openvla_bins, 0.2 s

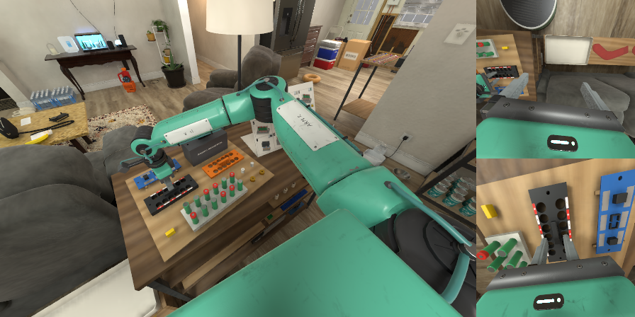R -269 97 626, 0 71 70, -66 -53 53, 32. L -472 114 210, 0 71 71, -89 33 -33, 110. Base. Head -28 45. Camera 596, 0 -71 -71

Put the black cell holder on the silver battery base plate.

128 139 138 129 128 129 74 128 128 128 128 128 128 255 128 128 128 128 128
